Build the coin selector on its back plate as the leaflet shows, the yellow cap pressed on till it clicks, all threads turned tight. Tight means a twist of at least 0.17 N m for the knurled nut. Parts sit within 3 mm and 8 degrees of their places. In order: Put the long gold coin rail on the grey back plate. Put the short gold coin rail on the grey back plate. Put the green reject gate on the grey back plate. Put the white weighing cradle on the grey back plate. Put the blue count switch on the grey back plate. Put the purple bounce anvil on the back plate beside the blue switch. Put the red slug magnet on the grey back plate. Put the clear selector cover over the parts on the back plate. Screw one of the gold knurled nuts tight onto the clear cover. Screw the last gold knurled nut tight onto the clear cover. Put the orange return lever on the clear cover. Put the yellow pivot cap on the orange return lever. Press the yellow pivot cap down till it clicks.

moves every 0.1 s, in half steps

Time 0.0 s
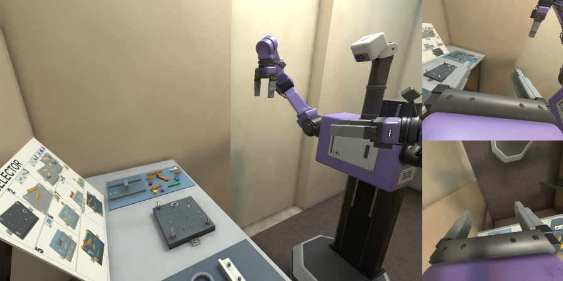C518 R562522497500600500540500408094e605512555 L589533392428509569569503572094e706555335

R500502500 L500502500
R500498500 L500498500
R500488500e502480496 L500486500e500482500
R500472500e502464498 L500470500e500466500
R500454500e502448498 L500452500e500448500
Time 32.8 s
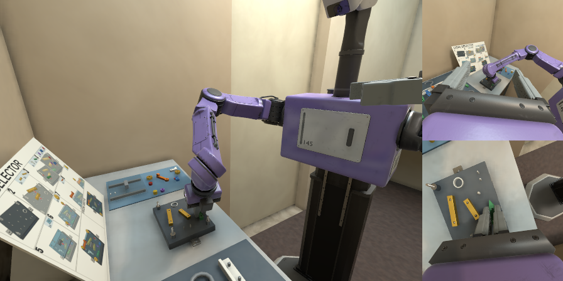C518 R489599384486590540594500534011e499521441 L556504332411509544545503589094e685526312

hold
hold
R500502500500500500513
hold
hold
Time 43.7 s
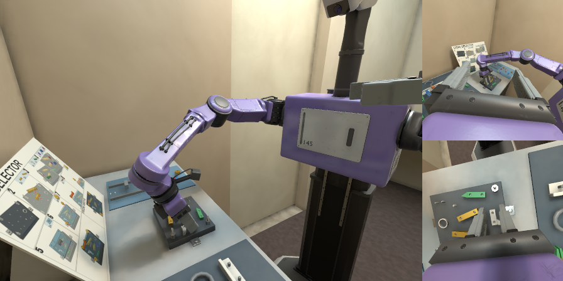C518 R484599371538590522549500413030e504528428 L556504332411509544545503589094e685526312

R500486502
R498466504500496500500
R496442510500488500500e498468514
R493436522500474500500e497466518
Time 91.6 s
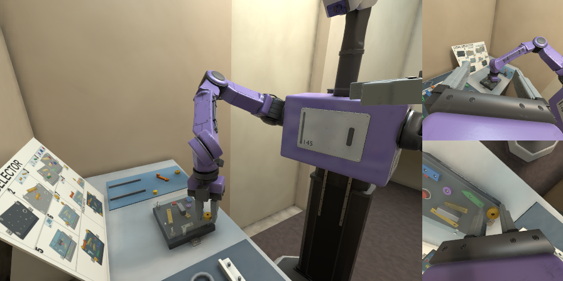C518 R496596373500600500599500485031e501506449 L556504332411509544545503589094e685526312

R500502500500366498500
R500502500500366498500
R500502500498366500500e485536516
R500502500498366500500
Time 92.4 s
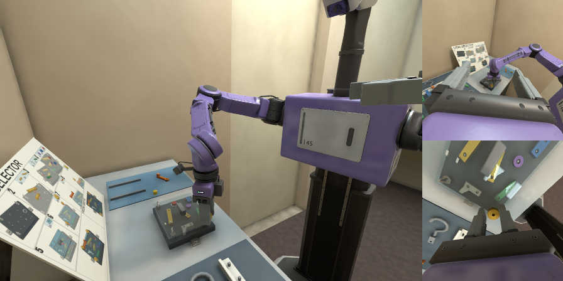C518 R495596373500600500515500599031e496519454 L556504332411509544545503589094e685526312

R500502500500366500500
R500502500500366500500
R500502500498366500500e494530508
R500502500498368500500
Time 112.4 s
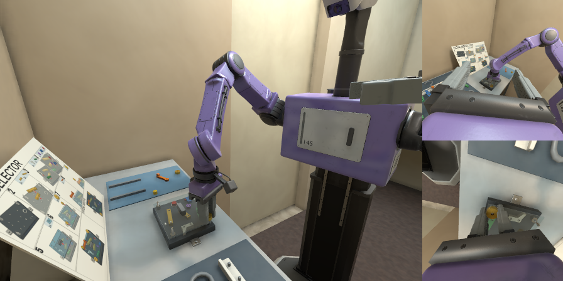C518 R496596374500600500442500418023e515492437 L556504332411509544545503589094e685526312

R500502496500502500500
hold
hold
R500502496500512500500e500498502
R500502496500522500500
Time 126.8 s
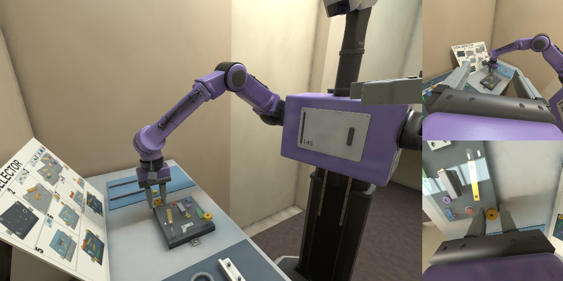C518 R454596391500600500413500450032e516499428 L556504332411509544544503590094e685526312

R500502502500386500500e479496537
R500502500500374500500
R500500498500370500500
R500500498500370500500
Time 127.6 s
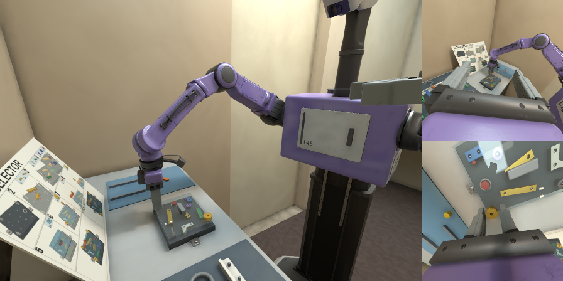C518 R454596391500600500540500408032e508500440 L556504332411509544545503589094e685526312

R500502500498370500500
R500502500500370500500e475516541
R500502500500370500500
R500502500500370500500
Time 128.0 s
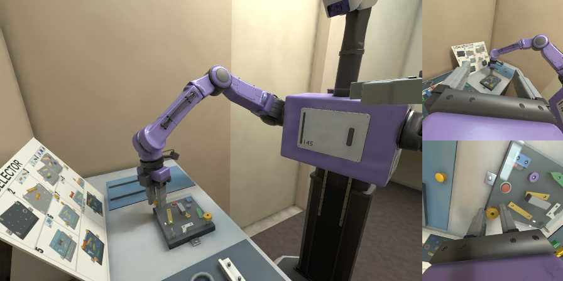C518 R454596391500600500592500462032e504503446 L556504332411509544545503589094e685526312

R500502500500370500500
R500502500500370500500
R500502500500370500500
R500502500500370498500
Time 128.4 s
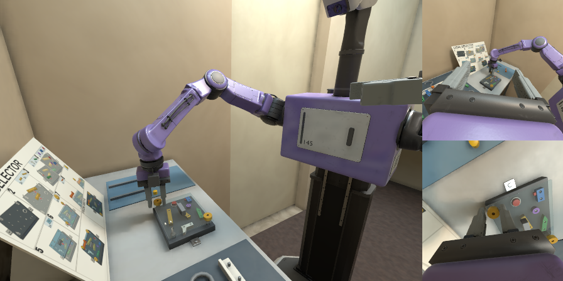C518 R454596391500600500593500536032e501506451 L556504332411509544545503589094e685526312

R500502500500370498500
R500502500500370500500e485526528
R500502500498370500500
R500502500498370500500
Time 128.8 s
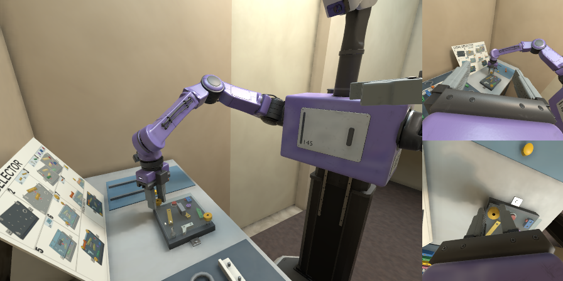C518 R454596391500600500542500591032e498511455 L556504332411509544545503589094e685526312

R500502500500372500500
R500502500500382500500
R500502500500400500500
R500502500500434500500
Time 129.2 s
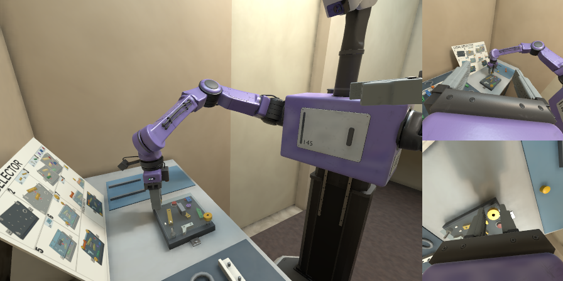C518 R454595391500600500474500596032e497515458 L556504332411509544545503589094e685526312

R500502500500466500500
hold
hold
hold
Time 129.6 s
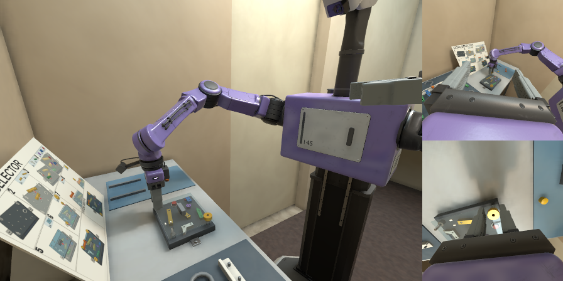C518 R454595391500600500459500591032e496515458 L556504332411509544545503589094e685526312

R500502500500502500468
hold
hold
R502502498
R502502498498504500500
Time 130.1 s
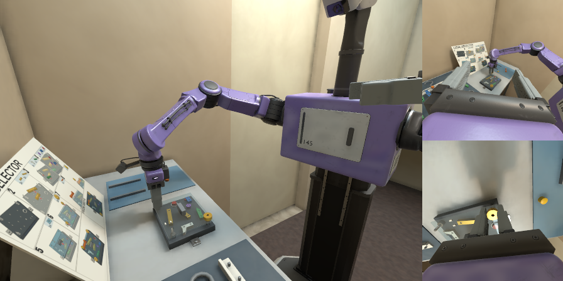C518 R454595391500600501460499592023e497515458 L556504332411509544545503589094e685526312

R502502498498530500500e500498502
R502502498500562500500
R502502498500596500500
R502502498500618500500
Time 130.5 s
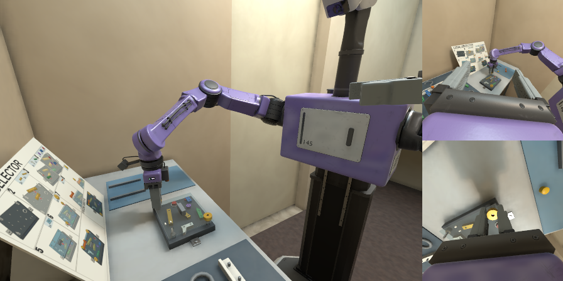C518 R454595392500600500487500599023e497514458 L556504332411509544545503589094e685526312

R502502498500630500500
R502502496500634500500e511474482
R502502496500636500500
R502502496500636500500
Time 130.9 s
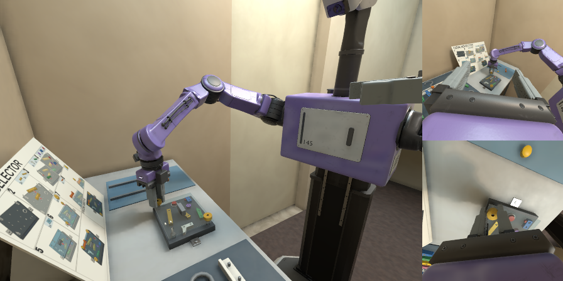C518 R454596392500600500559500581023e499510455 L556504332411509544545503589094e685526312

R502502494500636500500
R500502494500636500500
R500502494500636500500
R500502494500636500500e519476469
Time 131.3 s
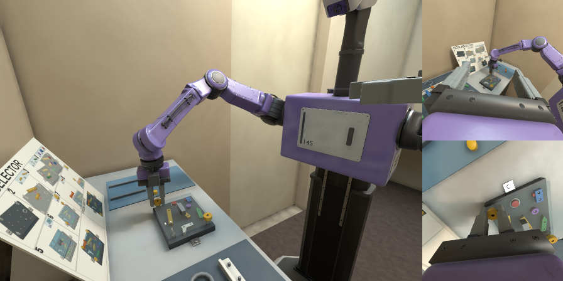C518 R454596392501600500599499516023e502505450 L556504332411509544545503589094e685526312

R498502492500636502500
R498502492500636502500
R496502492500636502500
R496502494500636502500
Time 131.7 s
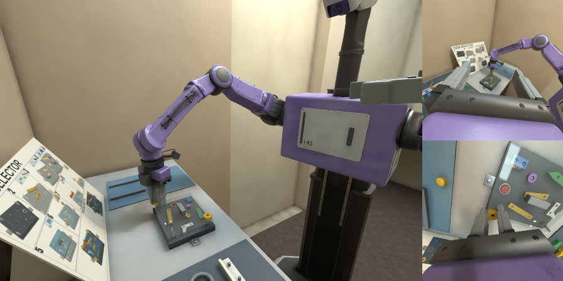C518 R455596392501600500581500441023e505502444 L556504332411509544545503589094e685526312

R494502494500636502500
R494502494500636502500e523486465
R494502494500636502500
R494502496500636502500
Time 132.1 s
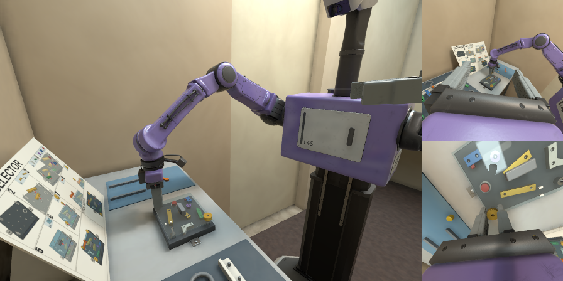C518 R455596392501600500516500401023e509499438 L556504332411509544544503590094e685526312

R492502498500636502500
R492502498502636502500
R492502500502636502500
R492502500502634502500
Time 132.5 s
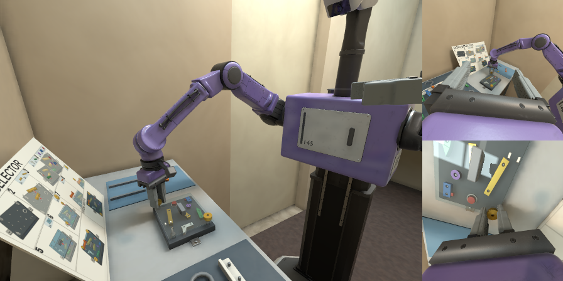C518 R455596391501600500450500414023e513498432 L556504332411509544544503590094e685526312

R494502500502624502500 L496502502
R494502502502606502500
R494502502502570502500
R494502502502536502500
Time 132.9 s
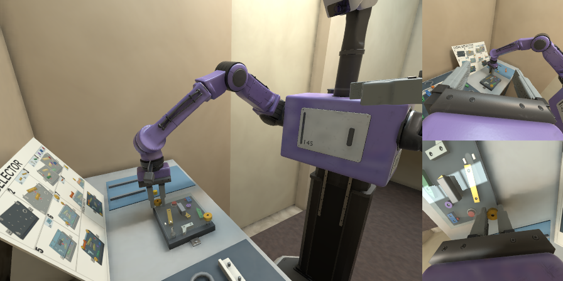C518 R455596391501600499405501470023e517499427 L556504332411509544544503590094e685526312

hold
hold
hold
R496502502502500502510
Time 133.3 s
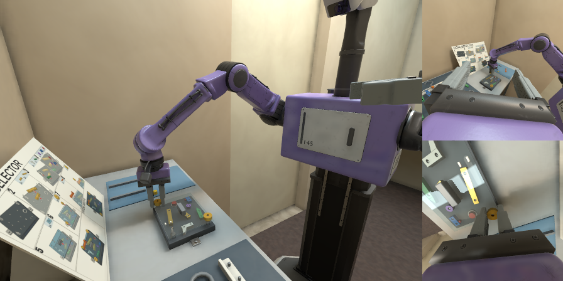C518 R455596391501600500403501474023e517499427 L556504332411509544544503590094e685526312

R496502502502500502509
hold
R500502500500500500500 L502502498
R500502498500496500500
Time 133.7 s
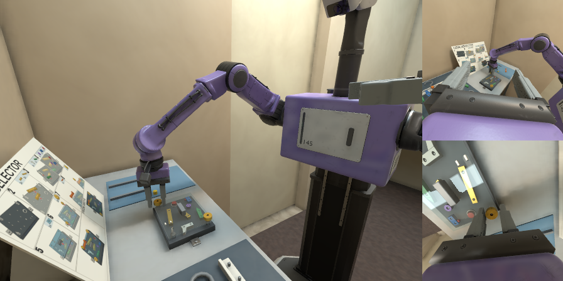C518 R454596391500600500403500475032e517499426 L556504332411509544545503589094e685526312

R500502500500470500500
R500502500500438500500
R500502502500404500500e481492533
R500502500500384498500
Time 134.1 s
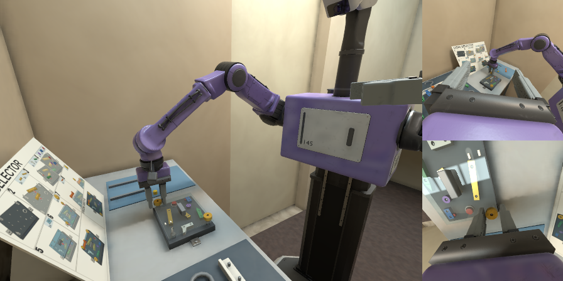C518 R454596391500600500415500448032e516499428 L556504332411509544545503589094e685526312

R500502500500372498500 L500502502
R500502500498368498500
R500502500498366500500
R500502500498366500500
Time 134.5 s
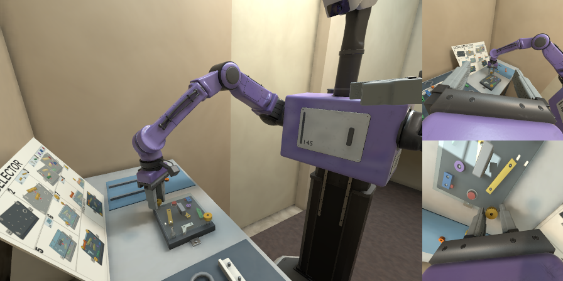C518 R454596391501600500464500407032e511499435 L556504332411509544544503590094e685526312

R500502500500366500500
R500502500500368500500
R500502500500368500500
R500502500500368500500
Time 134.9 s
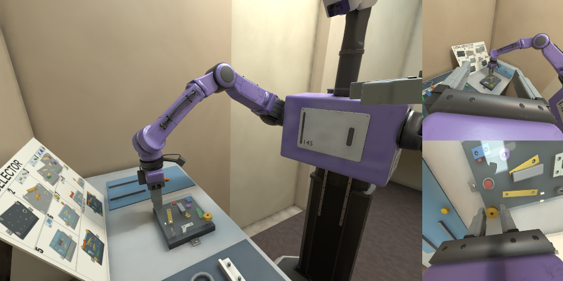C518 R454596391500600500549500413032e508500441 L556504332411509544545503589094e685526312

R500502500500366500500e475516541
R500502500500366500500
R500502500500366500500
R500502500500368500500
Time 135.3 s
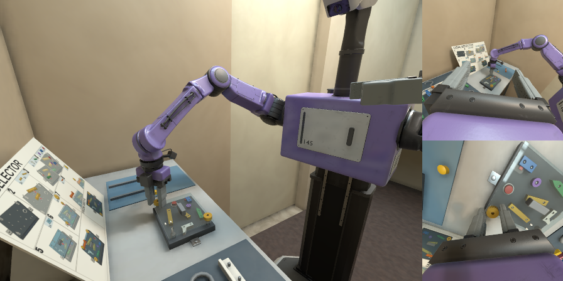C518 R454596391500600500596500474032e503503447 L556504332411509544545503589094e685526312

R502502500500368498500
R500502500500368498500
R500502500500366500500
R500504500500366500500e485526532
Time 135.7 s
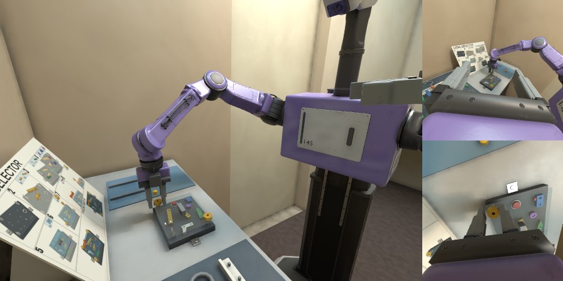C518 R454596391500600500587499549032e500507452 L556504332411509544545503589094e685526312

R500502500498366500500
R500502500500368500500
R500502500498368500500
R502502500500368500500
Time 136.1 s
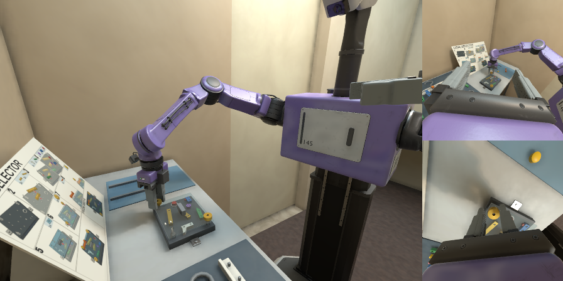C518 R454596391500600500527500596032e498512456 L556504332411509544545503589094e685526312

R500502500500380500500
R500502500500398500500e491522516
R498502500500432500500
hold
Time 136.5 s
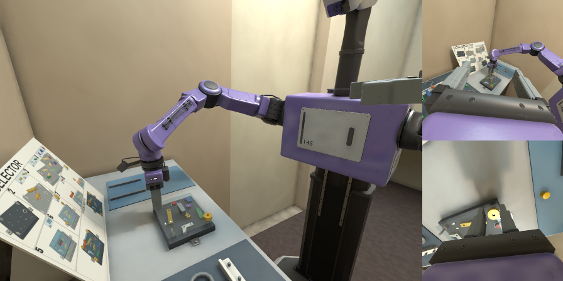C518 R454596391500600500466500594032e496516459 L556504332411509544545503589094e685526312

hold
hold
hold
R502502500500500500468
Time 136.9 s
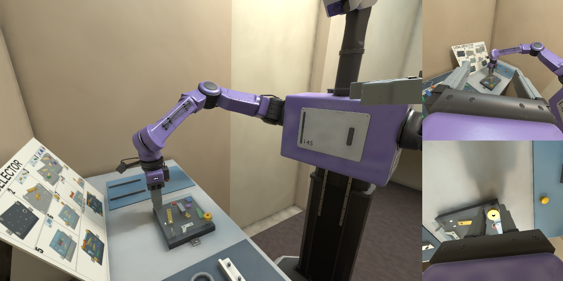C518 R454596391500600500461500592032e496516459 L556504332411509544545503589094e685526312

hold
R502502498
hold
R502502498500518500500
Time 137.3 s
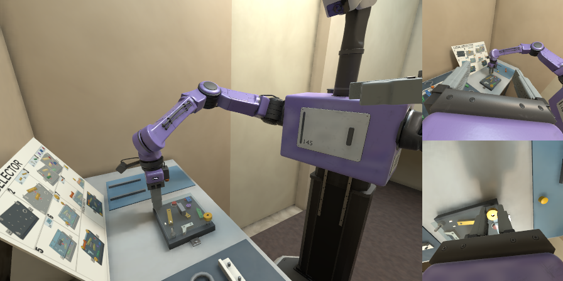C518 R454596391500600500461500592024e496516459 L556504332411509544545503589094e685526312

R502502498500546500500
R502502498500580500500
R502502498500608500500
R502502498500626500500
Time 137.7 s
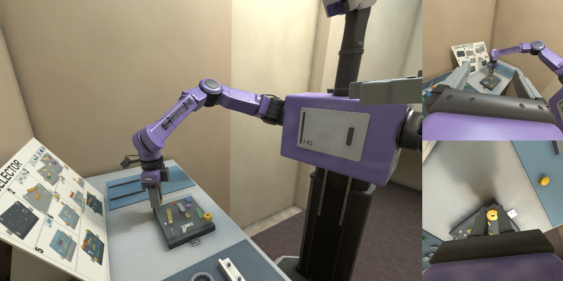C518 R454596392500600500506500600024e497514457 L556504332411509544545503589094e685526312

R502502498500634500500e511474484
R502502496500636500500
R502502496500636500500
R502502494500636500500
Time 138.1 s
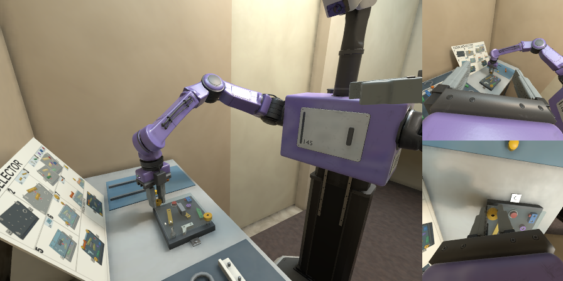C518 R454596392500600500575500567024e499509454 L556504332411509544545503589094e685526312

R502502494500636500500
R500502494500636500500
R500502494500636502500e519474471
R498502492500636502500
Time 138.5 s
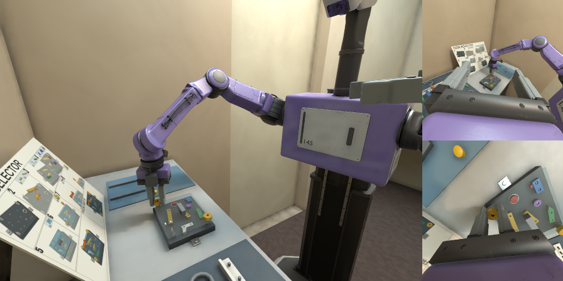C518 R455596392500600501600500494024e502505449 L556504332411509544545503589094e685526312

R498502492500636502500
R496502492500636502500
R496502494500636502500
R496502494500636502500
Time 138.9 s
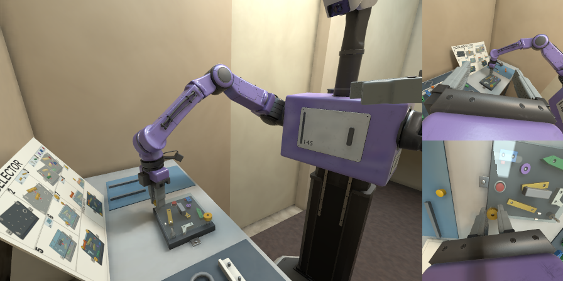C518 R455596392501600501567500426023e506501443 L556504332411509544544503590094e685526312

R496502494498636502500
R496502494500636502500
R494502496500636502500e523488467
R494502498500636502500
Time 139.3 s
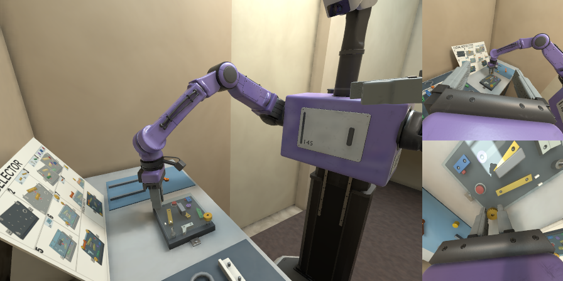C518 R455596392501600500495500400023e510499437 L556504332411509544544503590094e685526312

R494502498500636502500
R494502498500636502500
R494502498502636502500 L496504500
R494502500502630502500
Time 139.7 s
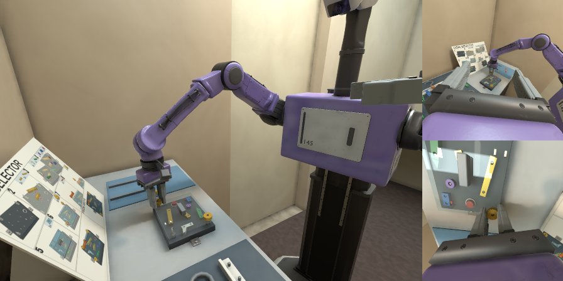C518 R455596391501600500426501433023e514498431 L556504332411509544544503590094e685526312

R494502500502616502500
R494502500502588502500
R496502500502552502500
hold
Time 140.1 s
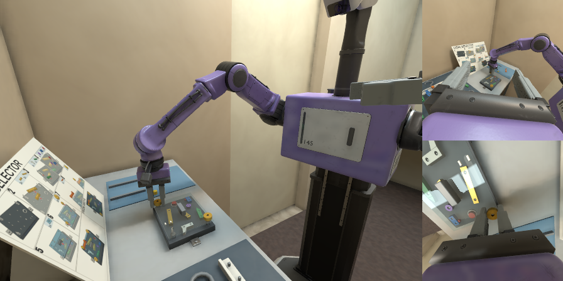C518 R455596391501600500403501475023e517499427 L556504332411509544544503590094e685526312

hold
hold
R496502500500502502510 L500502500
R496502500500502502509
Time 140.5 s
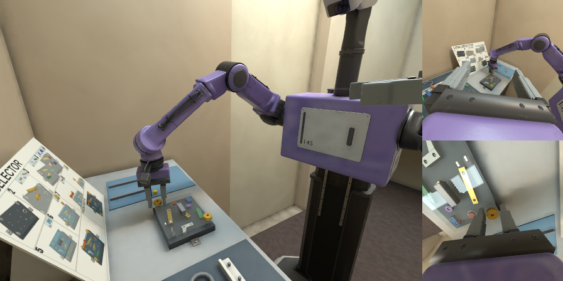C518 R454596391500600500403500476033e517499427 L556504332411509544545503589094e685526312

R498502500500496500500
R500502500500470500500
R500502500500438500500
R500502500500404500500
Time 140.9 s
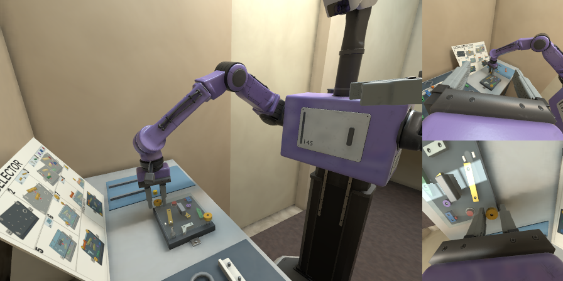C518 R454596391500600500410500457032e516499428 L556504332411509544545503589094e685526312

R500502500500382500500 L500502500
R500502500500370500500
R500502500500366500500e473500543
R500502500500366498500
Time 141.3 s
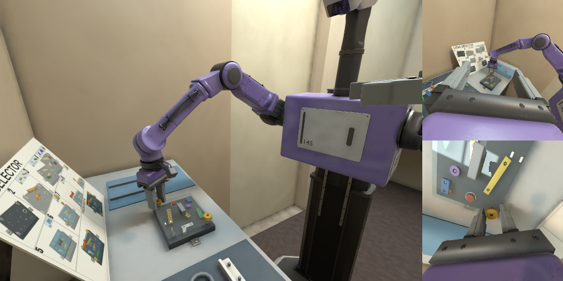C518 R454596391500600500464500407032e513498433 L556504332411509544545503589094e685526312

R500500500500366498500
R500502500500366498500
R500502500500366500500
R500502500500366500500
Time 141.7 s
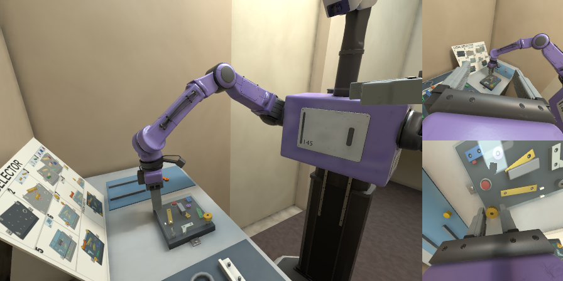C518 R454596391500600500531500405032e508500439 L556504332411509544545503589094e685526312

R500502500498368500500
R500502500500368498500
R500502502500366498500
R500502500500366500500e477520539
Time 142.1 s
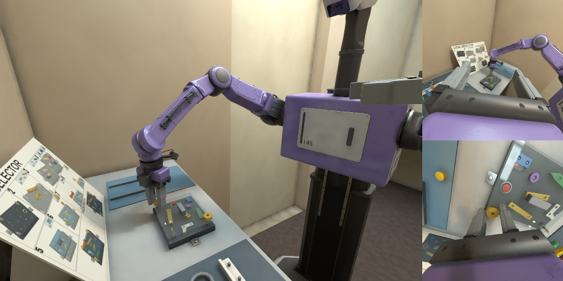C518 R454596391501600500593500464032e505503445 L556504332411509544545503589094e685526312

R500502500498366500500
R502504500498366500500
R500502500500366500500
R500502500500366500500
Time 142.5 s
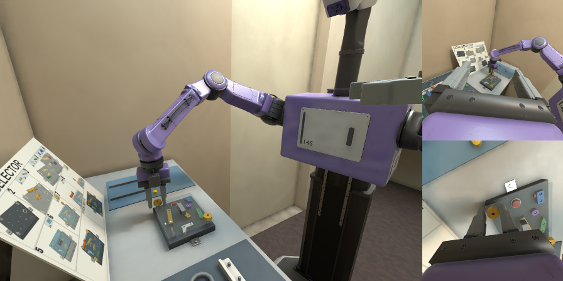C518 R454596391500600500591500540032e501506451 L556504332411509544545503589094e685526312

R500502500500368500500
R500502500500368500500
R500504500500366500500e485530528
R500502500500366500500
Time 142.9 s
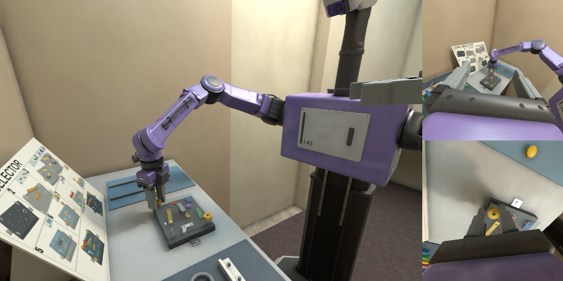C518 R454596391500600500536500593032e498511455 L556504332411509544545503589094e685526312

R500502500500368498500
R500502500500380500500
R500502500498398500500
R502502500498432500500
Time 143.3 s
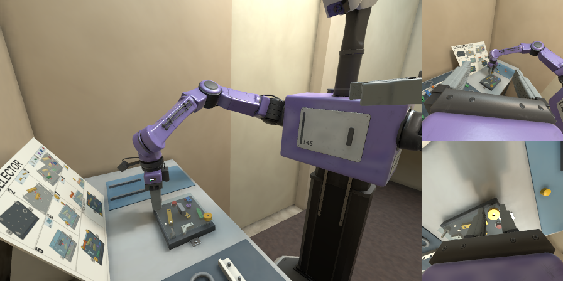C518 R454596391500600500470500595032e497515458 L556504332411509544545503589094e685526312

hold
hold
hold
hold
R500502500500500500468
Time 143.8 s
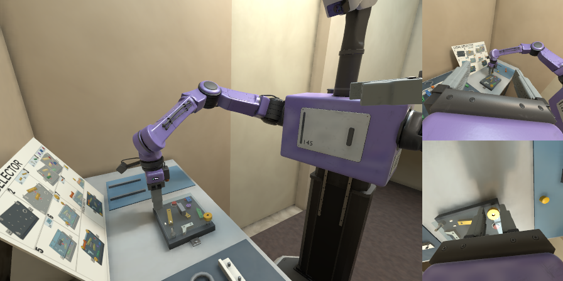C518 R454596391500600500461500592032e496516459 L556504332411509544545503589094e685526312

hold
hold
hold
R500502498500516500500
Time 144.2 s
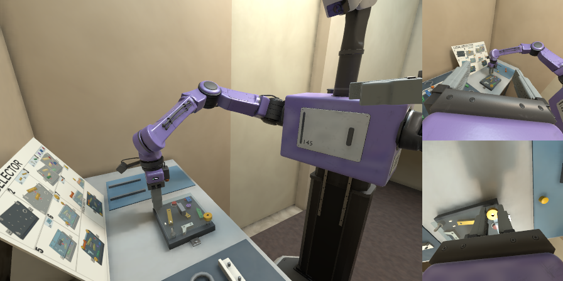C518 R454596391500600500461500592024e496516459 L556504332411509544545503589094e685526312

R500502498500546500500
R500502498500582500500e506486492
R500502498500610500500
R502502498500628500500
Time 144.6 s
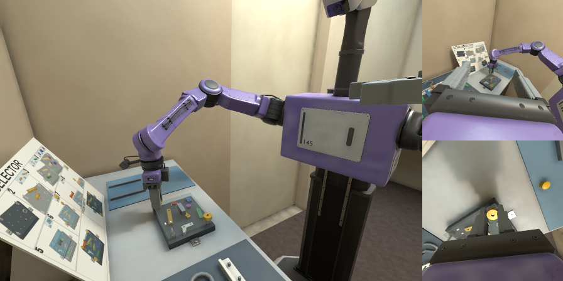C518 R454596392500600500497500600024e497514458 L556504332411509544545503589094e685526312

R502502496500636500500
R502502496500638500500
R500502496500638500500e513472476
R500502496500636500500
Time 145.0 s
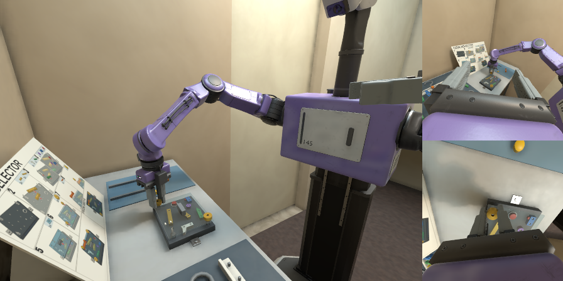C518 R454596392500600500561500579024e499509454 L556504332411509544545503589094e685526312

R500502496500638500500
R500502494500638500500
R500502494500638500500
R498502494500638500500e519478467
